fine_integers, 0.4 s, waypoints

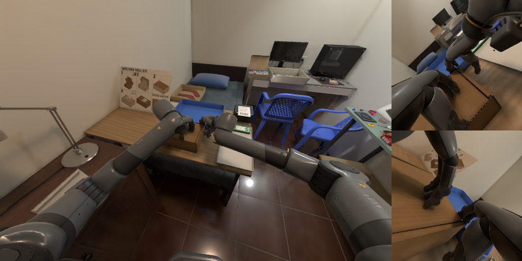R 694 2 58, 23 12 -97, 86 44 26, 66, tips 17 5 123, 27 87 125, 6 88 124, -16 88 121. L 614 97 94, 1 0 -100, -91 42 -1, 60, tips 17 -9 123, 27 -85 125, 6 -86 124, -16 -85 121. Base. Head 5 42. Camera 133 7 555, 74 7 -67, 9 -100 0
69359,246,5848,15551,25515,3429,6604,1652,534,12333,2726,8746,12494,560,8830,12449,-1629,8835,12140,61428,9728,9422,-16856,26407,-53,5996,1709,-926,12345,2707,-8532,12465,560,-8612,12447,-1603,-8539,12107,0,0,0,888,7321

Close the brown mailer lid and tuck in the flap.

70161,-1839,8596,16399,24375,3694,6300,1648,882,12331,2739,8657,12536,560,8539,12450,-1608,8594,12140,62029,11196,10417,-15114,27480,-259,4747,1704,-2027,12295,2656,-7921,12465,560,-8283,12449,-1603,-8339,12107,-1,1,2,891,7321
